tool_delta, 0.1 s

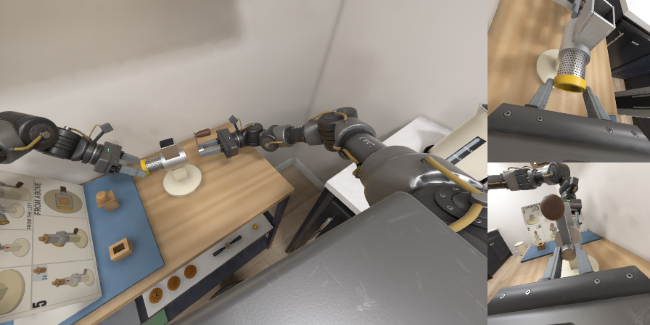R -150 498 465, -92 0 -40, -40 0 92, 25. L -336 495 382, 72 68 13, 40 -26 -88, 58. Base. Camera 631, 0 77 63, 100 0 0

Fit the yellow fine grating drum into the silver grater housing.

R500500507500500500475 L519500520500500500490 B500500500
